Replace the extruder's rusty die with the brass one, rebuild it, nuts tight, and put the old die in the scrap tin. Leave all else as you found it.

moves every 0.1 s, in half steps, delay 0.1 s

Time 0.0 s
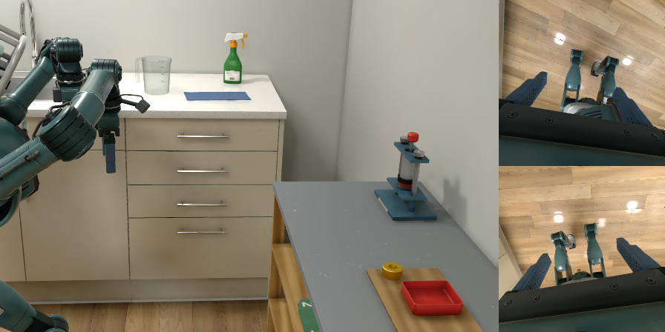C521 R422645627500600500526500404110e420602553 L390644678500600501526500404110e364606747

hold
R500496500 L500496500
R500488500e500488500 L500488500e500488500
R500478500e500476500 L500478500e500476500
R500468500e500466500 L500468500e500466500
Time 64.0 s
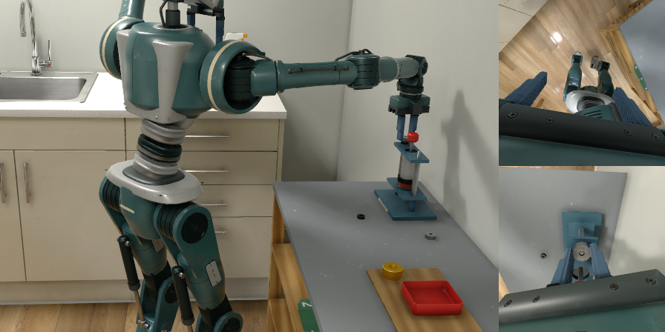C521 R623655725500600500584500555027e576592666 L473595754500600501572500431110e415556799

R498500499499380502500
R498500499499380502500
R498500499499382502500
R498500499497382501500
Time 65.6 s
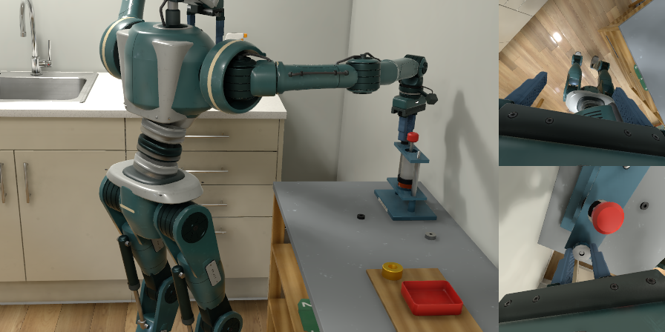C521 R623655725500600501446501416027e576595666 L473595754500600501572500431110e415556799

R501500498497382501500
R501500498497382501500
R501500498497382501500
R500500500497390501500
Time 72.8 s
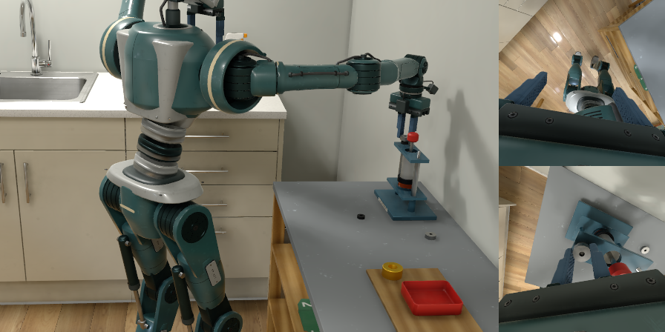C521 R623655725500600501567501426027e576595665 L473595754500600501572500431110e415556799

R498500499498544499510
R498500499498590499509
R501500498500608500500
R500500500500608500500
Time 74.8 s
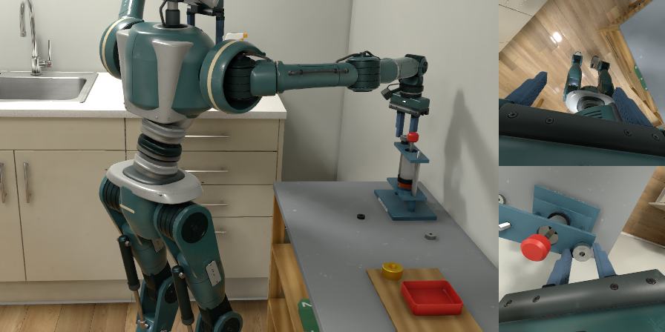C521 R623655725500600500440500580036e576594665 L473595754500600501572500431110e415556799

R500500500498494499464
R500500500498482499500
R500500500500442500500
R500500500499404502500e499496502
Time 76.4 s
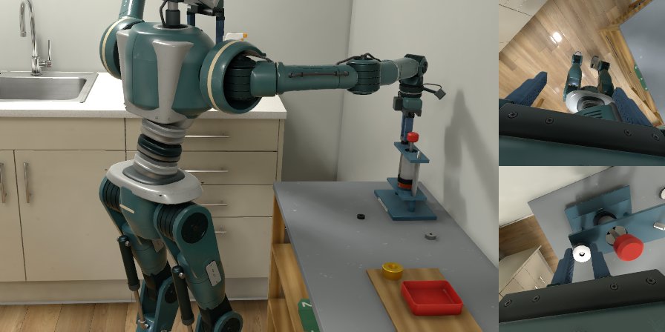C521 R623654725500600501521501402027e576596665 L473595754500600501572500431110e415556799

R498494499497432501500
R498494499498476499500
hold
hold
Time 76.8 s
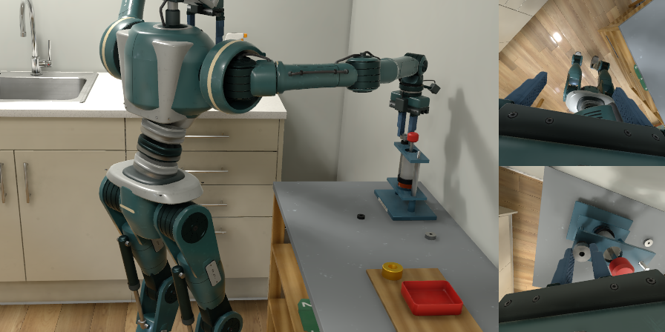C521 R623654725501600500559500419027e576594665 L473595754500600501572500431110e415556799

R498488499
R497478498
R481476493499504502500
R463486487500508500500
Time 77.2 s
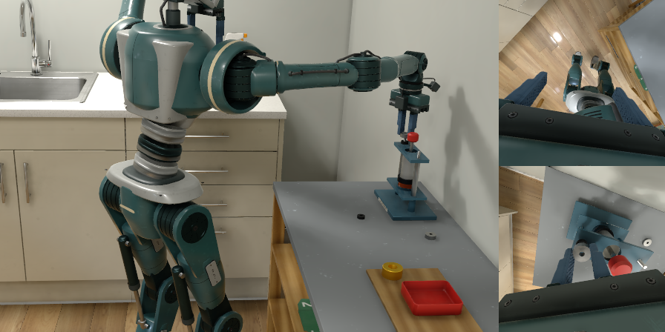C521 R622651724500600500559500419027e576593664 L473595754500600501572500431110e415556799

R438510479500512500500
R418536469502514501500
R410554467502518501500
R409562469501520503500
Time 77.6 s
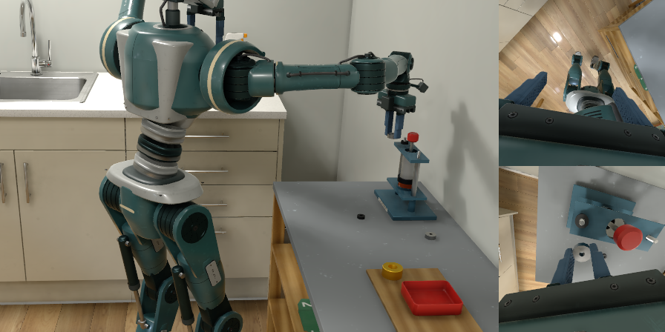C521 R608655719501600500551500414027e577594648 L473595754500600501572500431110e415556799

R411564470499520502500
R414566469499522502500
R415566470502522501500
R417568471502522501500
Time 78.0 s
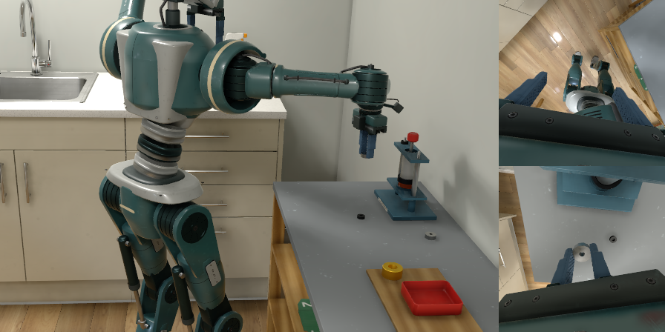C521 R589669712500600500536500407027e576599639 L473595754500600501572500431110e415556799

R419570472500520500500
R419572472499520502500
R421574471499520502500e497524493
R426576472500518500500e498522499
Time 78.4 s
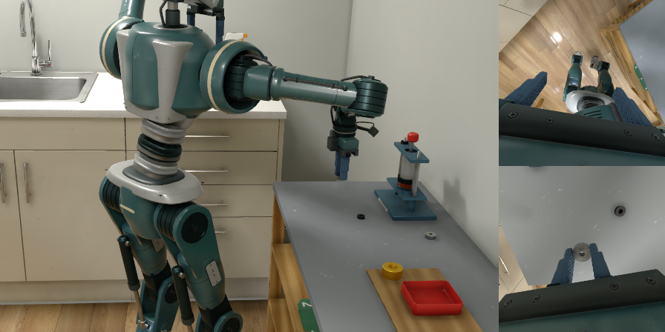C521 R571685706500600500521500402027e575604636 L473595754500600501572500431110e415556799

R436572478500516500500
R449566483502512501500
R473550491502506501500
R491534495500502500500
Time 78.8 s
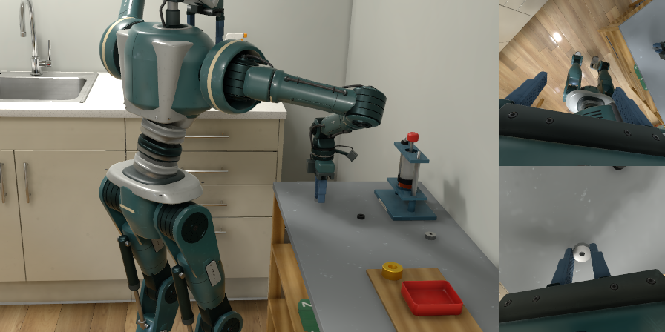C521 R558700702500600500511500401027e574610638 L473595754500600501572500431110e415556799

R500516500
R502504501
R502504501
hold
R502504501500500500515
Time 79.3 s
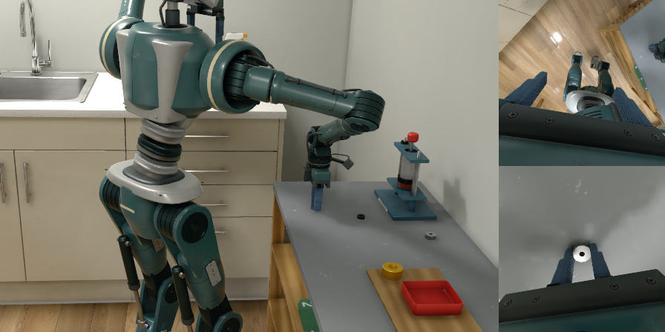C521 R558703701500600500511500401027e574611638 L473595754500600501572500431110e415556799

hold
hold
hold
R501498503
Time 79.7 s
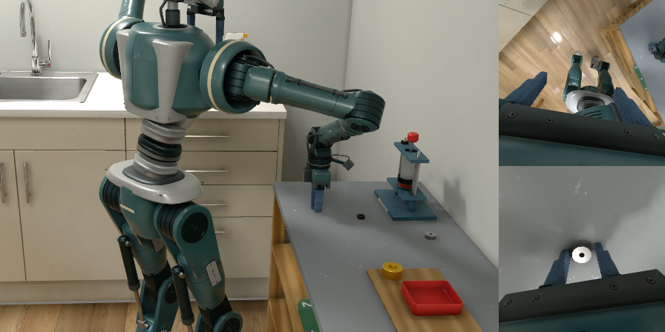C521 R558703702500600500510500401042e574611638 L473595754500600501572500431110e415556799

R500488500
R503474502
R517456506500504500500
R533444511500508500500
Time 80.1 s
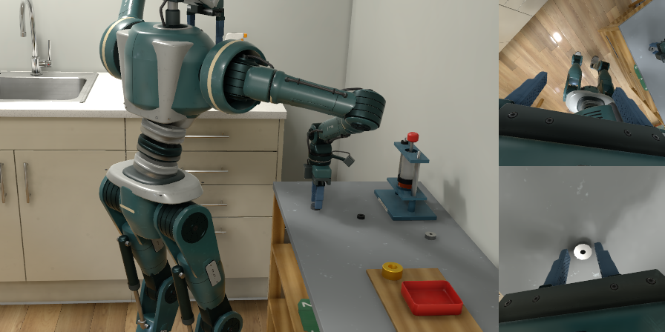C521 R560698702500600500509500400042e574609637 L473595754500600501572500431110e415556799

R550436518500512500500
R563432524500516500500
R569432525500518500500
R572434524500518500500
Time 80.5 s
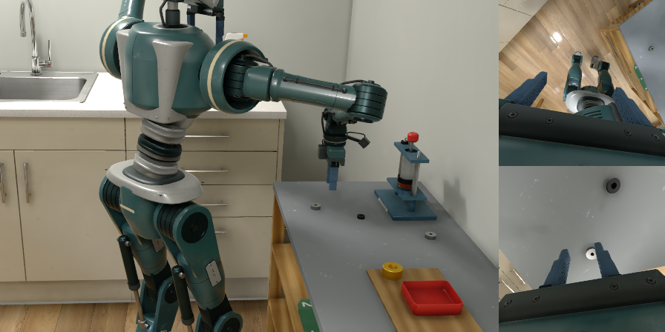C521 R572683707500600500498500400042e575603635 L473595754500600501572500431110e415556799

R573434525498518499500e506472518
R572436527498518499500
R574438528500520500500
R575440527500520500500
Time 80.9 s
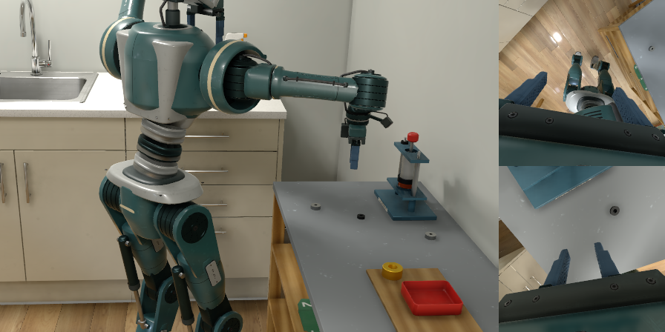C521 R588669712500600500484500401042e576598640 L473595754500600501572500431110e415556799

R577440528500520500500
R577442528501518498500
R579444529499518497500
R581446528498518499500
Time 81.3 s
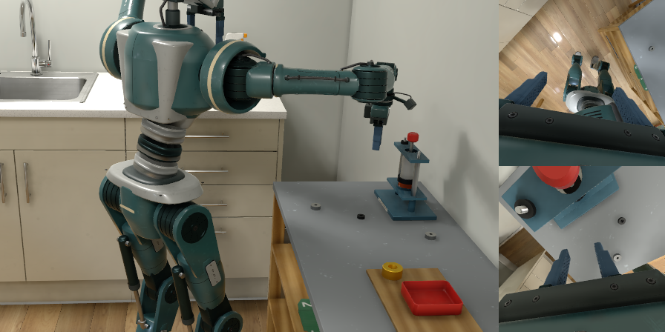C521 R605656718500600500470500405042e577595649 L473595754500600501572500431110e415556799

R581454528500516500500
R575466527501514498500
R559488519499510497500
R538506511499506497500
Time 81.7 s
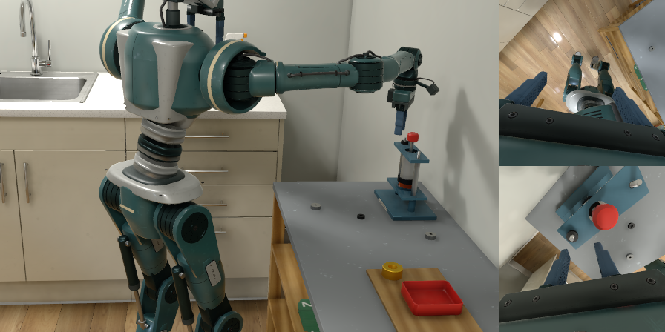C521 R620649724499600500461500408042e576593663 L473595754500600501572501431110e415556799

R517512506
R506506501
hold
hold
R503518499500502500494
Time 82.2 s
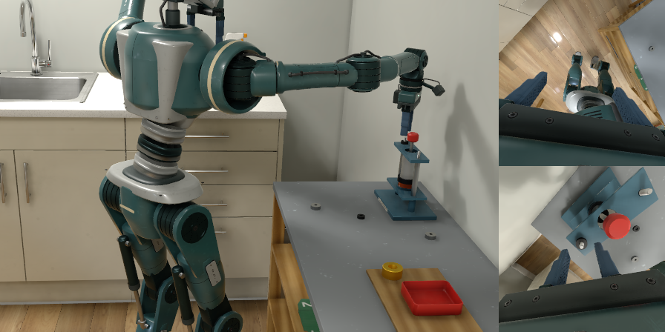C521 R623650725500600500460500409042e576594665 L473595754500600501572500431110e415556799

R503536499
R500538500500500500500
R500528500
R500516500
